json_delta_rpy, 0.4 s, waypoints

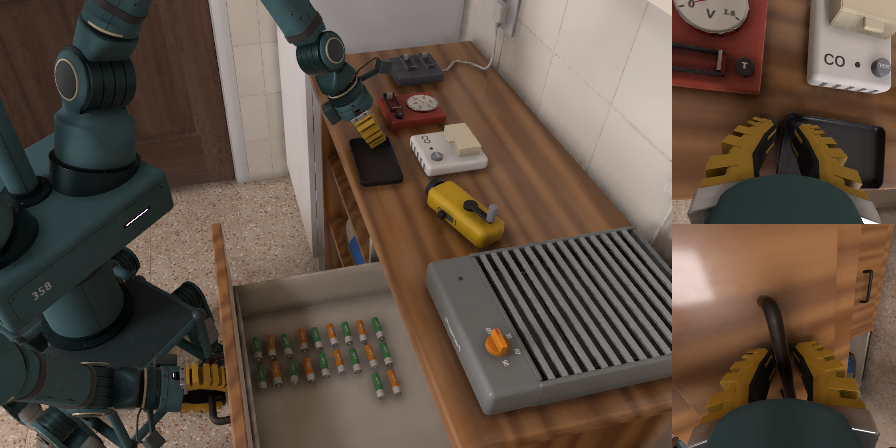R 501 -64 100, 66 67 -34, -24 -24 -94, 22. L 484 457 289, 44 26 -86, 65 -75 11, 20. Camera 936 -396 944, -39 62 -68, 85 53 0

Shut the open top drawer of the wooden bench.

{"right": {"position": {"x": -0.1, "y": 1.3, "z": 0.1}, "rotation": {"roll": -0.1, "pitch": 0.0, "yaw": -0.1}, "grip": 0.23}, "left": {"position": {"x": -3.3, "y": 4.1, "z": -4.9}, "rotation": {"roll": -0.1, "pitch": 0.3, "yaw": 0.3}, "grip": 0.16}}
